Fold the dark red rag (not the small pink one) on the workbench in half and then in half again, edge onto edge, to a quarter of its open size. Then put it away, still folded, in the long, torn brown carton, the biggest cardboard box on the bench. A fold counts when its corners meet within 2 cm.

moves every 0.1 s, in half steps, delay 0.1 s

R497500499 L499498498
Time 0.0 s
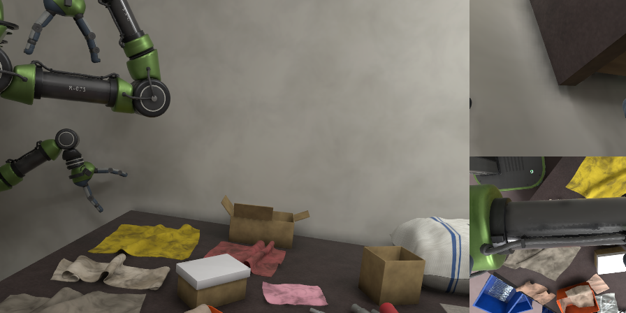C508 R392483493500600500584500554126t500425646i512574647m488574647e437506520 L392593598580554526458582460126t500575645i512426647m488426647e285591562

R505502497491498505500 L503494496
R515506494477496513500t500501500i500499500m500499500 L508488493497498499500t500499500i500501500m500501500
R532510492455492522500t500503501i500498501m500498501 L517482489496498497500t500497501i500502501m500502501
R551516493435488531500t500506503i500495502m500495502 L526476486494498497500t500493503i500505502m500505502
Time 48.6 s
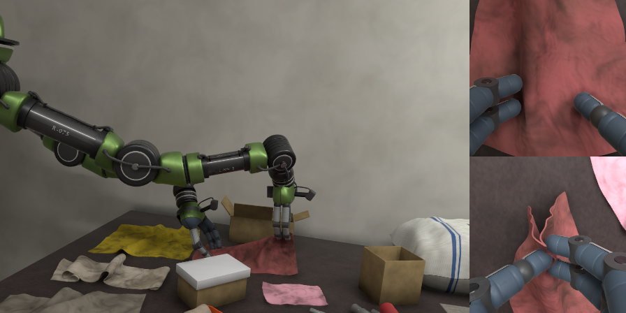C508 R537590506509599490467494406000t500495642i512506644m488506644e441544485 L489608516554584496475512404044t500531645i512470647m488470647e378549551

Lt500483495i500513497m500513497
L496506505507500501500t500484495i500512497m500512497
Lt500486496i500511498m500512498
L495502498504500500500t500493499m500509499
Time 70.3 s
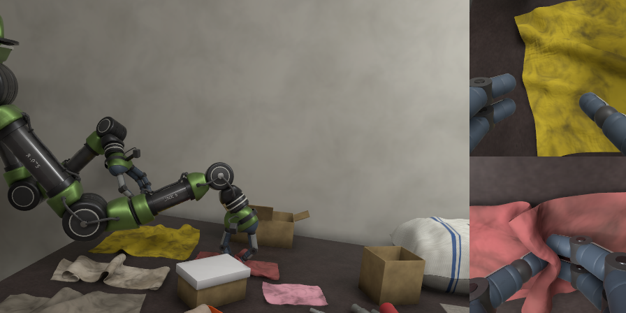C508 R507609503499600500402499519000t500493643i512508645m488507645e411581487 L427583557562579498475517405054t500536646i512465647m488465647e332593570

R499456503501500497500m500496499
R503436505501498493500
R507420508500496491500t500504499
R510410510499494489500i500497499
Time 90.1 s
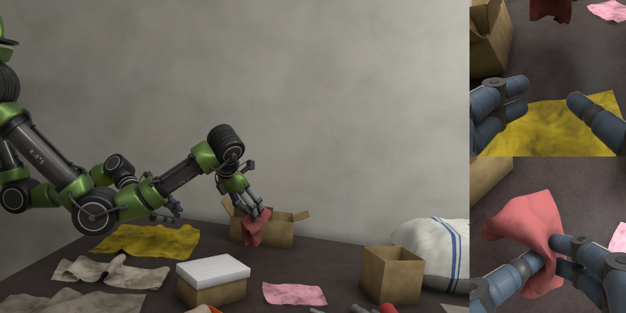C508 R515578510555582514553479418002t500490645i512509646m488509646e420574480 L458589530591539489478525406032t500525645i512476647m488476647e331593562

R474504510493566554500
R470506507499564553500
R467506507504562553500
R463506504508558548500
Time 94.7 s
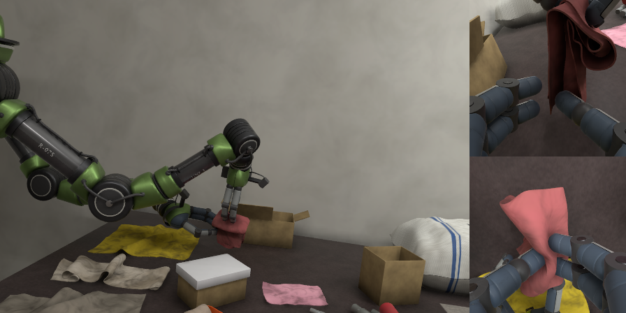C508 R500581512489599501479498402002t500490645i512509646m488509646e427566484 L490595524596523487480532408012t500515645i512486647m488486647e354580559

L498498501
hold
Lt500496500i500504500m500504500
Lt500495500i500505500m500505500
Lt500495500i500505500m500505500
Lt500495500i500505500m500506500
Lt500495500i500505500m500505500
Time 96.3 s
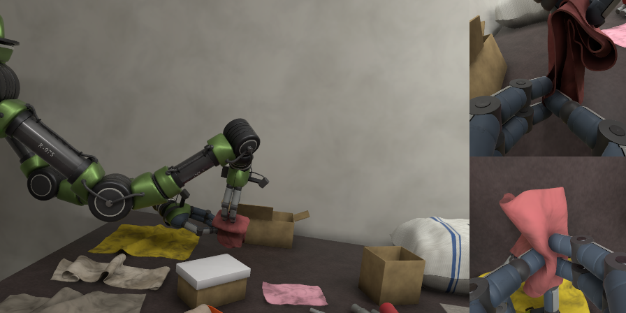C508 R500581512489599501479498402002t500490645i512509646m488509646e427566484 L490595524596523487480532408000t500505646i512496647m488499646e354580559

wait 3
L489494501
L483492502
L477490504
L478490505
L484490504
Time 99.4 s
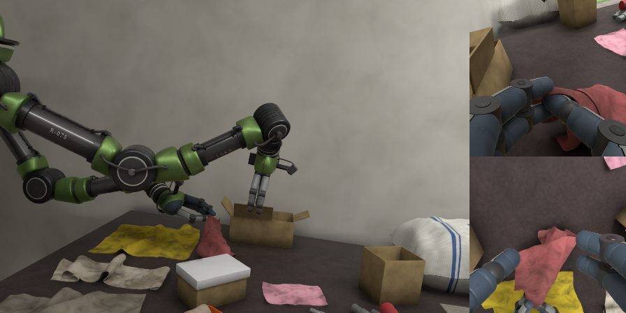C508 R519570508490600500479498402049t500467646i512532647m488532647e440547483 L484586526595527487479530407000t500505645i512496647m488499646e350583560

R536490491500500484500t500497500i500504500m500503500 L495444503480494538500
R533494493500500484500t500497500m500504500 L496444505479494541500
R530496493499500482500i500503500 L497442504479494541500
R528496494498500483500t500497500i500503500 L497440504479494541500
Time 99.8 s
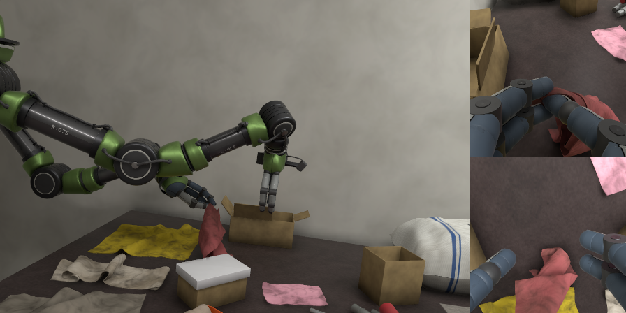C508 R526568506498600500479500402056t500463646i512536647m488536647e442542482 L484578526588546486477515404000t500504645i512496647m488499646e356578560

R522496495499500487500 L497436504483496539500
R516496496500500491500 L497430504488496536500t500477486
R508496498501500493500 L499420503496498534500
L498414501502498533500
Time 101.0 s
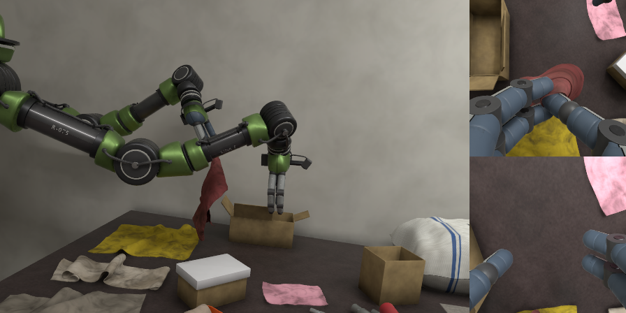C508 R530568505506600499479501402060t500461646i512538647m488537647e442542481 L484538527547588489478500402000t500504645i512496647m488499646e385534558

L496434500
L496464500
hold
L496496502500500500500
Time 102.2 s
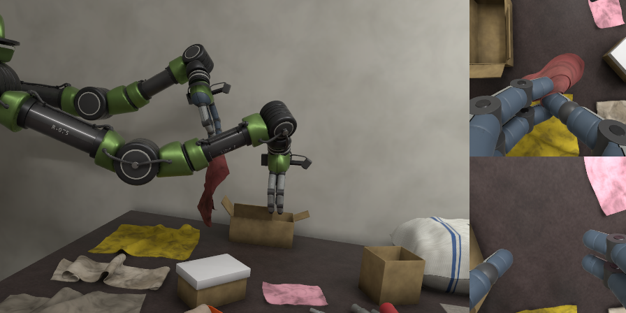C508 R530568505506600499479501402060t500461646i512538647m488537647e442542481 L483528527537593492478500402000t500504645i512496647m488499646e389514557

hold
hold
hold
hold
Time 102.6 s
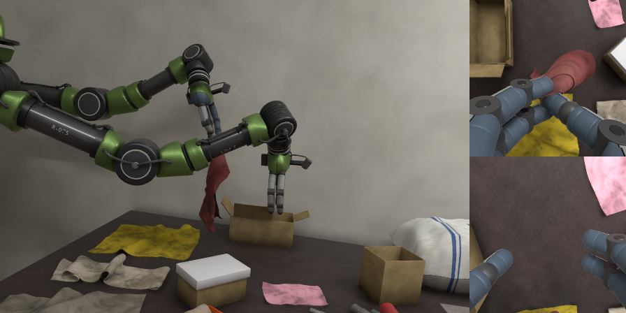C508 R530568505506600499479501402060t500461646i512538647m488537647e442542481 L483528527537593492478500402000t500504645i512496647m488499646e389514557

hold
hold
hold
hold
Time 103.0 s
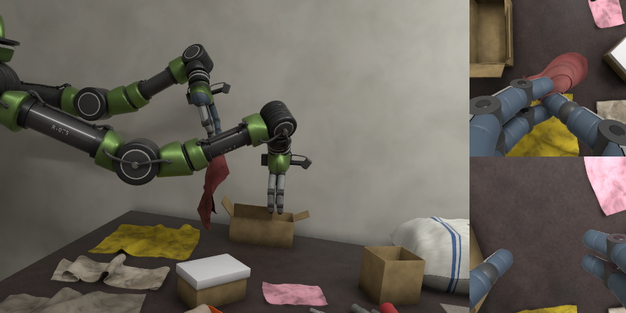C508 R530568505506600499479501402060t500461646i512538647m488537647e442542481 L483528527537593492478500402000t500504645i512496647m488499646e389514557

hold
hold
hold
hold
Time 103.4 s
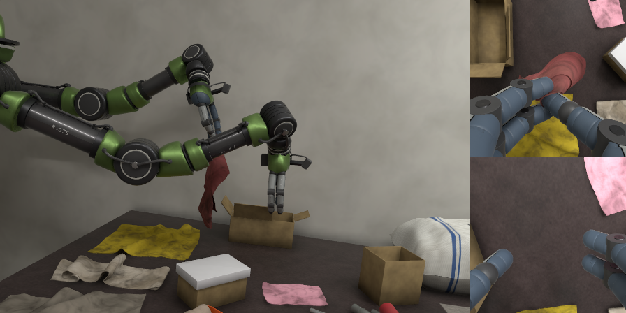C508 R530568505506600499479501402060t500461646i512538647m488537647e442542481 L483528527537593492478500402000t500504645i512496647m488499646e389514557

hold
hold
hold
hold
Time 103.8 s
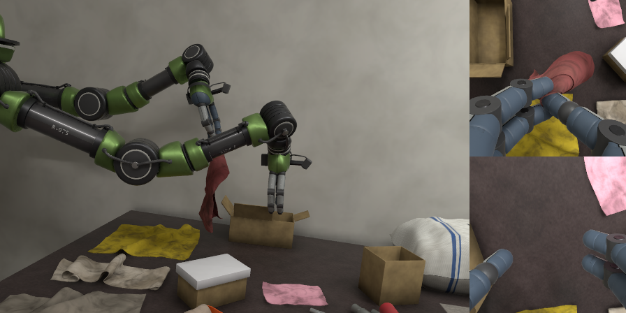C508 R530568505506600499479501402060t500461646i512538647m488537647e442542481 L483528527537593492478500402000t500503645i512496647m488499646e389514557

hold
hold
hold
hold
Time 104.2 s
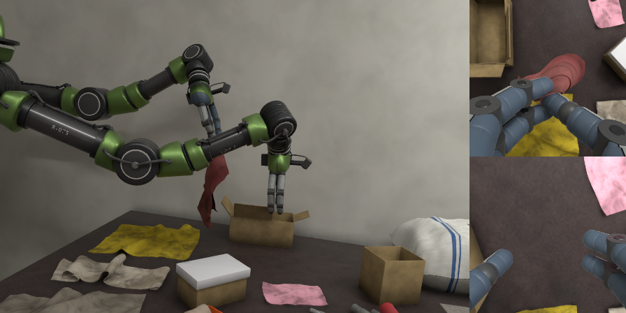C508 R530568505506600499479501402060t500461646i512538647m488537647e442542481 L483528527537593492478500402000t500503645i512496647m488499646e389514557

hold
hold
hold
hold
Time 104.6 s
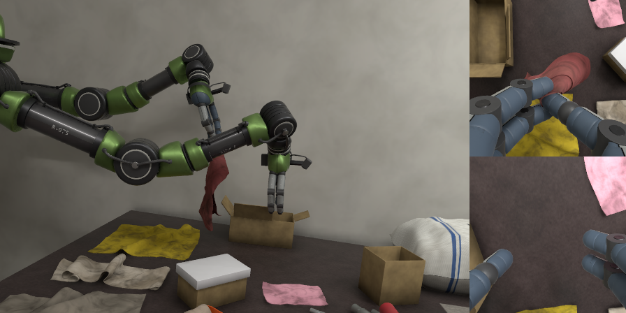C508 R530568505506600499479501402060t500461646i512538647m488537647e442542481 L483528527537593492478500402000t500503644i512496647m488499646e389514557

hold
hold
hold
hold
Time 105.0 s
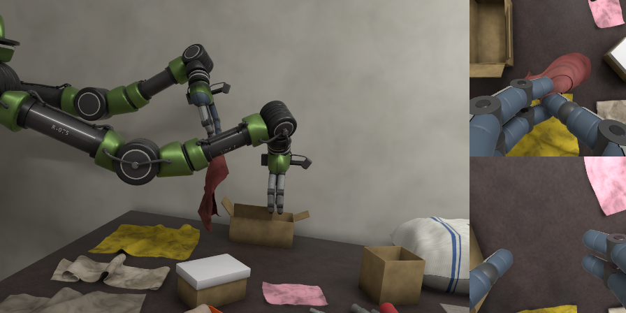C508 R530568505506600499479501402060t500461646i512538647m488537647e442542481 L483528527537593492478500402000t500503644i512496647m488499646e389514557

hold
hold
hold
hold
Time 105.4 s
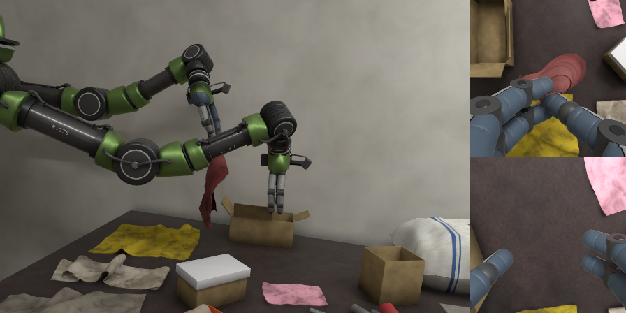C508 R530568505506600499479501402060t500461646i512538647m488537647e442542481 L483528527537593492478500402000t500503644i512496647m488499646e389514557

hold
hold
hold
hold
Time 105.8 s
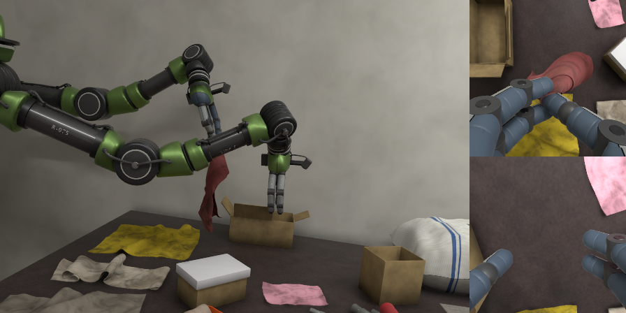C508 R530568505506600499479501402060t500461646i512538647m488537647e442542481 L483528527537593492478500402000t500503644i512496647m488499646e389514557

hold
hold
hold
hold
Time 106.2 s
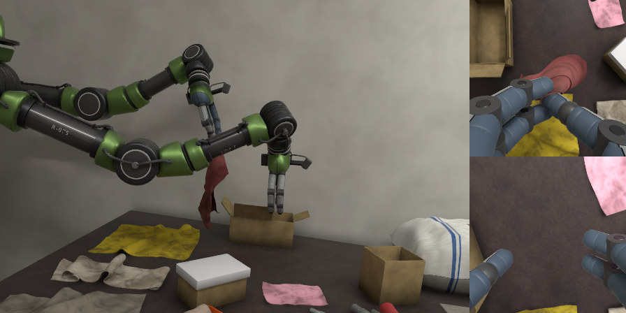C508 R530568505506600499479501402060t500461646i512538647m488537647e442542481 L483528527537593492478500402000t500503644i512496647m488499646e389514557

hold
hold
hold
hold
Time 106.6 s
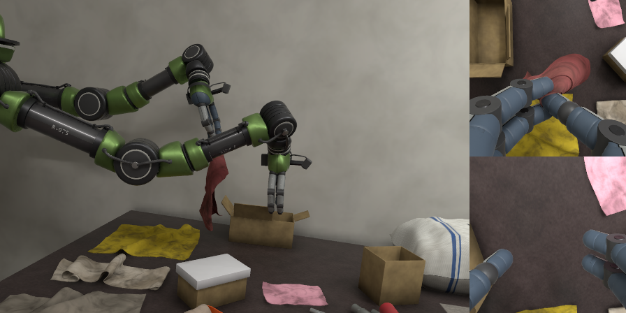C508 R530568505506600499479501402060t500461646i512538647m488537647e442542481 L483528527537593492478500402000t500503644i512496647m488499646e389514557

hold
hold
hold
hold
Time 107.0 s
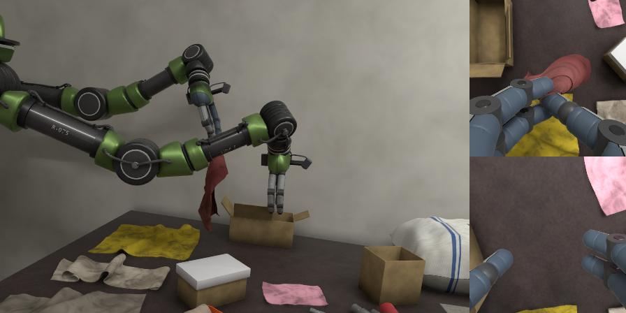C508 R530568505506600499479501402060t500461646i512538647m488537647e442542481 L483528527537593492478500402000t500503644i512496647m488499646e389514557

hold
hold
hold
hold
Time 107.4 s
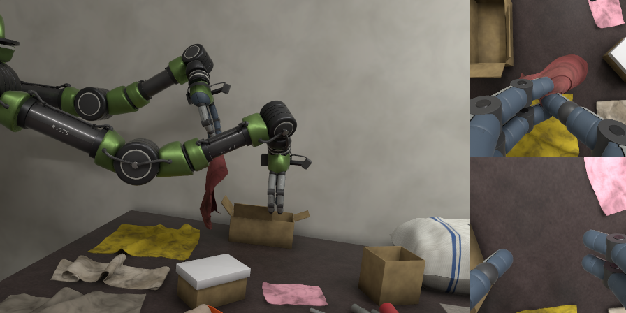C508 R530568505506600499479501402060t500461646i512538647m488537647e442542481 L483528527537593492478500402000t500503644i512496647m488499646e389514557

hold
hold
hold
hold
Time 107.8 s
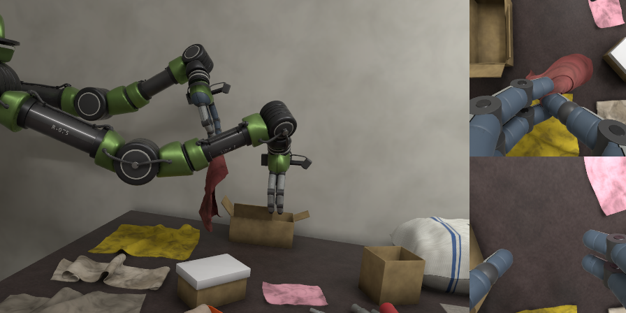C508 R530568505506600499479501402060t500461646i512538647m488537647e442542481 L483528527537593492478500402000t500503644i512496647m488499646e389514557

hold
hold
hold
hold
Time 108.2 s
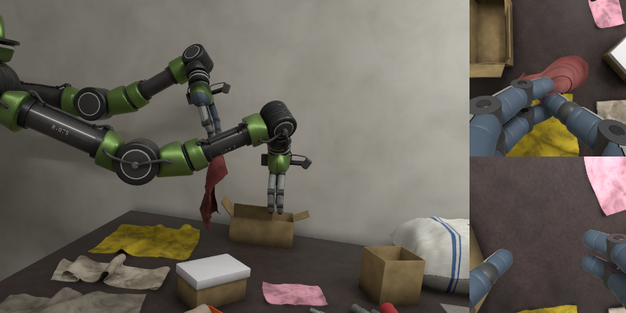C508 R530568505506600499479501402060t500461646i512538647m488537647e442542481 L483528527537593492478500402000t500503644i512496647m488499646e389514557

hold
hold
hold
hold
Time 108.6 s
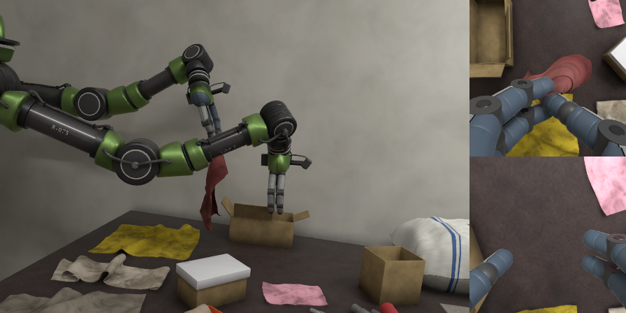C508 R530568505506600499479501402060t500461646i512538647m488537647e442542481 L483528527537593492478500402000t500503644i512496647m488499646e389514557

hold
hold
hold
hold
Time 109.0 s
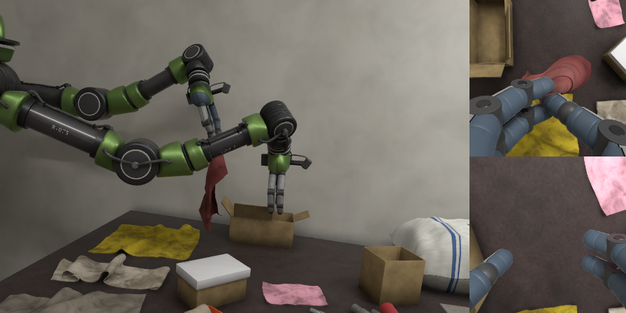C508 R530568505506600499479501402060t500461646i512538647m488537647e442542481 L483528527537593492478500402000t500503644i512496647m488499646e389514557

hold
hold
hold
hold
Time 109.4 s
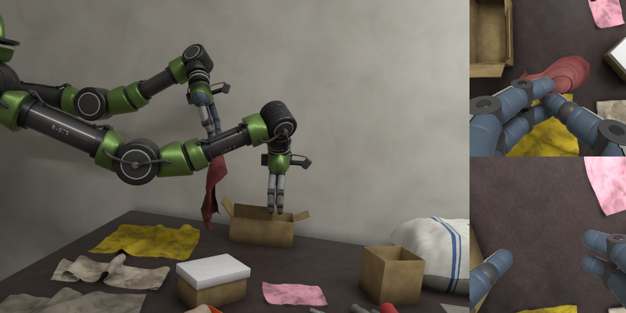C508 R530568505506600499479501402060t500461646i512538647m488537647e442542481 L483528527537593492478500402000t500503644i512497647m488499646e389514557

hold
hold
hold
hold
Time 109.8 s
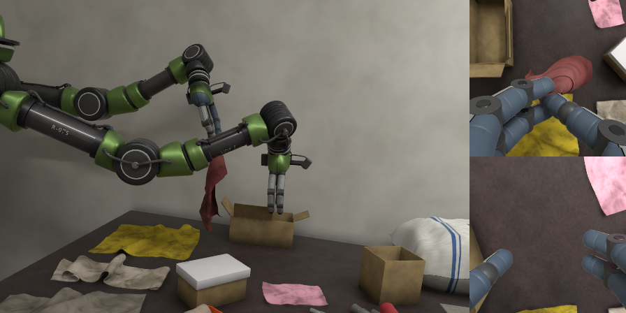C508 R530568505506600499479501402060t500461646i512538647m488537647e442542481 L483528527537593492478500402000t500503644i512497647m488499646e389514557

hold
hold
hold
hold
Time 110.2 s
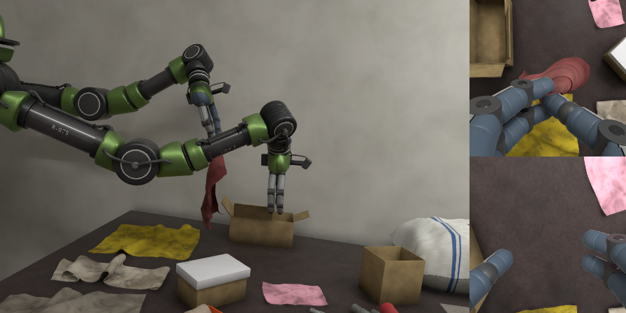C508 R530568505506600499479501402060t500461646i512538647m488537647e442542481 L483528527537593492478500402000t500503644i512497647m488499647e389514557

hold
hold
hold
hold
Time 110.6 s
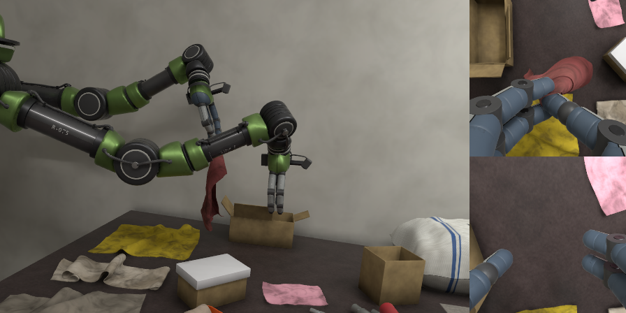C508 R530568505506600499479501402060t500461646i512538647m488537647e442542481 L483528527537593492478500402000t500503644i512497647m488499647e389514557

Li500519490
hold
hold
hold
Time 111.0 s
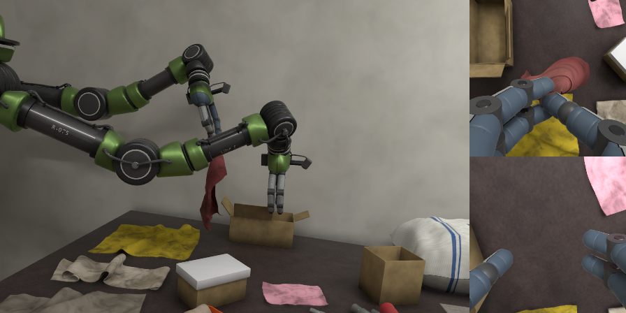C508 R530568505506600499479501402060t500461646i512538647m488537647e442542481 L483528527537593492478500402000t500503644i512496647m488499646e389514557

hold
hold
hold
hold
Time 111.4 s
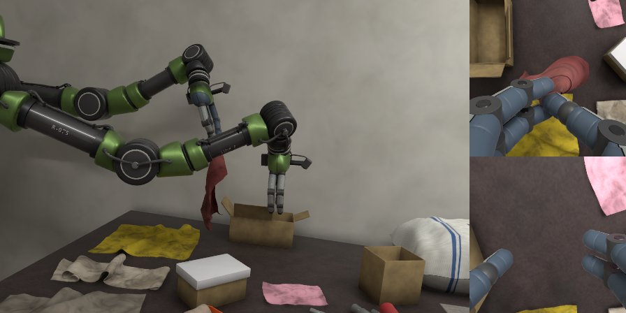C508 R530568505506600499479501402060t500461646i512538647m488537647e442542481 L483528527537593492478500402000t500503644i512496647m488499646e389514557

hold
hold
hold
hold
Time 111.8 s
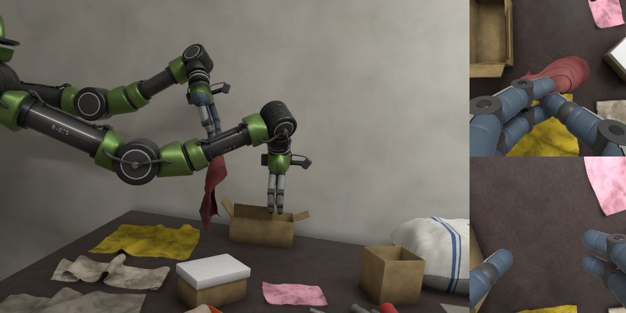C508 R530568505506600499479501402060t500461646i512538647m488537647e442542481 L483528527537593492478500402000t500503644i512496647m488499646e389514557

hold
hold
hold
hold
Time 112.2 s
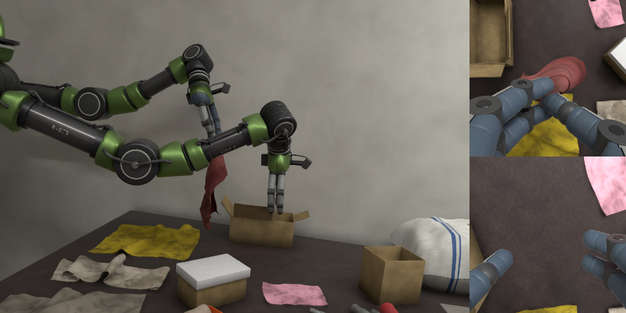C508 R530568505506600499479501402060t500461646i512538647m488537647e442542481 L483528527537593492478500402000t500503644i512496647m488499646e389514557

hold
hold
hold
hold
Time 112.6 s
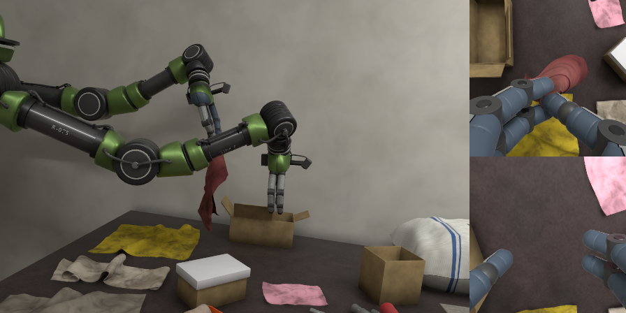C508 R530568505506600499479501402060t500461646i512538647m488537647e442542481 L483528527537593492478500402000t500503644i512496647m488500646e389514557

hold
hold
hold
hold
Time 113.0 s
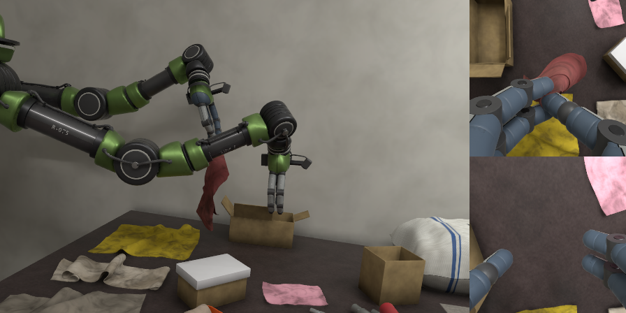C508 R530568505506600499479501402060t500461646i512538647m488537647e442542481 L483528527537593492478500402000t500503644i512496647m488500646e389514557

hold
hold
Li500520489
hold
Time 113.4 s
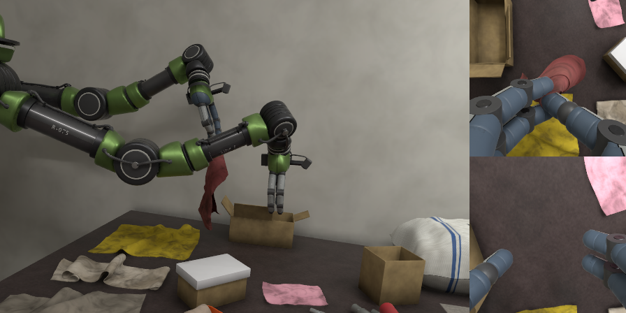C508 R530568505506600499479501402060t500461646i512538647m488537647e442542481 L483528527537593492478500402000t500503644i512496648m488500646e389514557

hold
hold
hold
hold
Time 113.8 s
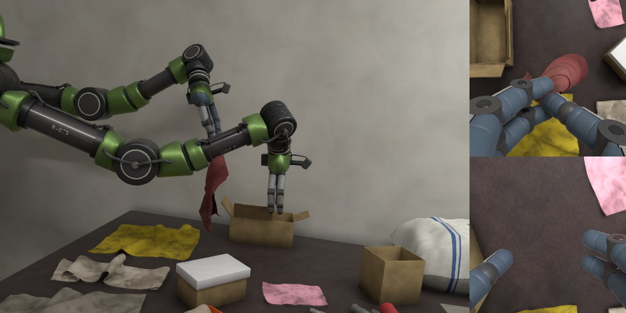C508 R530568505506600499479501402060t500461646i512538647m488537647e442542481 L483528527537593492478500402000t500503644i512496648m488500646e389514557

hold
hold
hold
hold
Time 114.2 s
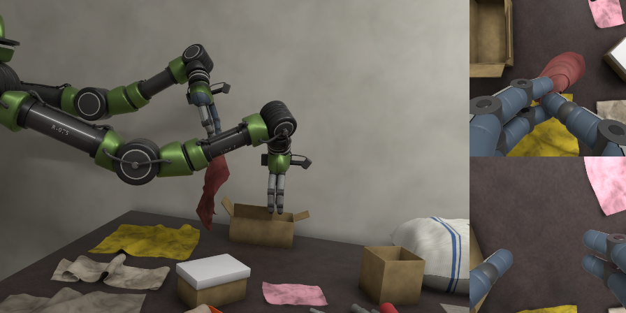C508 R530568505506600499479501402060t500461646i512538647m488537647e442542481 L483528527537593492478500402000t500503644i512496648m488500646e389514557

hold
hold
hold
hold
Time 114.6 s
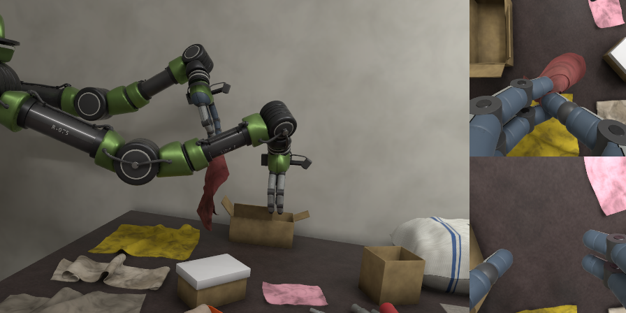C508 R530568505506600499479501402060t500461646i512538647m488537647e442542481 L483528527537593492478500402000t500502644i512496648m488500646e389514557

hold
hold
hold
hold
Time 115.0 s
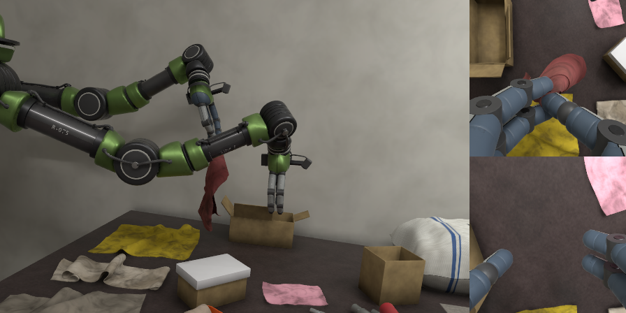C508 R530568505506600499479501402060t500461646i512538647m488537647e442542481 L483528527537593492478500402000t500502644i512496648m488500646e389514557

Lt500479488
hold
hold
hold
R480508509502500512500t500501500i500499500m500499500 L492500493499508498500
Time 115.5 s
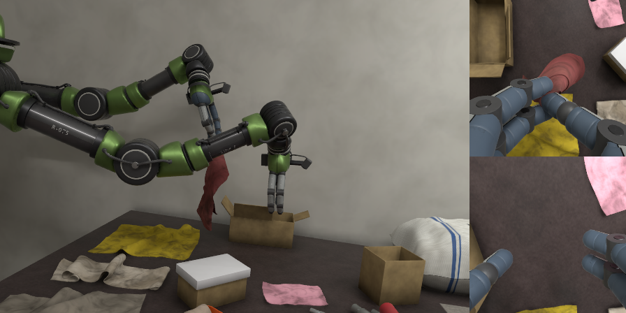C508 R530568505506600499479501402060t500461646i512538647m488537647e442542481 L483528527537593492478500402000t500502644i512495648m488500646e389514557

R463520520504500523500t500505499i500496499m500496499 L487502484498518496500
R449530528505500534500t500503500i500496500m500496500 L484504479499526494500
R447532532507500537500t500505500i500495500m500495500 L483506477499528494500
R447532532507500537500t500505500i500495500m500495500 L481506478497530495500
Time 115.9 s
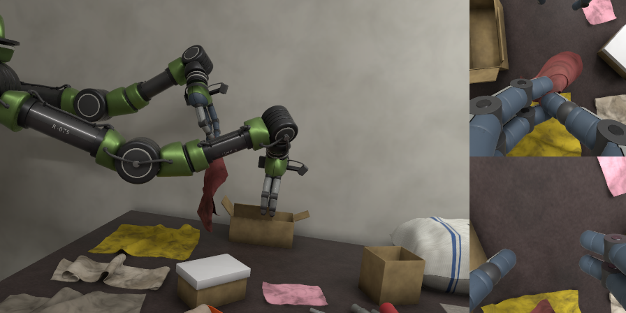C508 R525572509493600502479500402054t500464645i512535647m488534647e442542482 L482529525538592487469500405000t500502644i512495648m488500646e389515557

R446532530507500537500t500505500i500495500m500495500 L480504477497530495500
R446534530507500537500t500505500i500495500m500495500 L480504477497530495500
R446534530507500537500t500505500i500495500m500495500 L483504477497528495500
R446534530507500537500t500505500i500495500m500495500 L483504477497528495500
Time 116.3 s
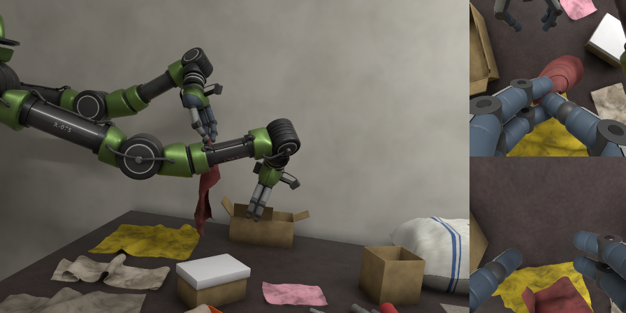C508 R516578514472596506479500402043t500470646i512530647m488529647e443539484 L479530520538590480453500412000t500502644i512495648m488500646e389516556

R447532529508500535500t500502500i500499500m500499500 L484504479498526496500
R461522521505500525500t500508498i500494499m500494499 L487502484498520496500
R476510511503500514500t500502500i500497500m500498500 L491500491
Rt500505499i500496499m500496499
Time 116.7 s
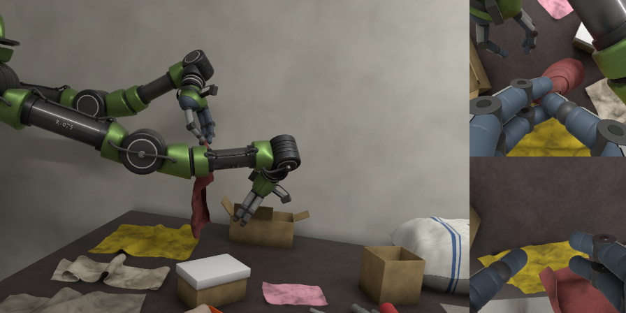C508 R509583519455589510479500402032t500475645i512525646m488524646e444536485 L477530517536589473441500419000t500502644i512495648m488500646e389516556

Rt500498501i500500501m500501501
Rm500501500
hold
Rt500499500
